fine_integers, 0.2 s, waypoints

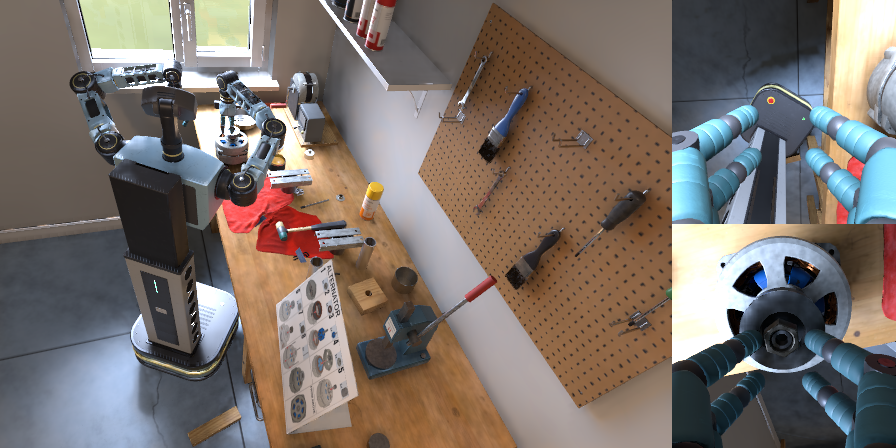R 501 9 163, 0 0 -100, -93 -36 0, 30, tips 19 -23 131, 19 23 131, -19 23 131, -19 -23 131. L 398 181 200, 2 2 -100, 51 -86 0, 36, tips 19 26 131, 19 -26 131, -19 -26 131, -19 25 131. Base. Camera -919 -617 1281, 69 3 -72, 24 -95 19
50129,929,16333,-25890,17750,49,2990,1871,-2320,13125,1857,2290,13116,-1857,2253,13074,-1857,-2324,13093,39787,18107,20004,-30204,-8263,-336,3613,1862,2617,13083,1857,-2616,13103,-1857,-2567,13087,-1857,2543,13111,0,0,0

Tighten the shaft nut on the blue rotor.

49458,501,16381,-29287,11350,67,3055,1872,-2324,13121,1857,2293,13157,-1857,2189,13112,-1857,-2329,13088,39793,18105,20000,-30187,-8258,-344,3594,1862,2617,13080,1857,-2596,13102,-1857,-2546,13116,-1857,2479,13043,4,-15,3
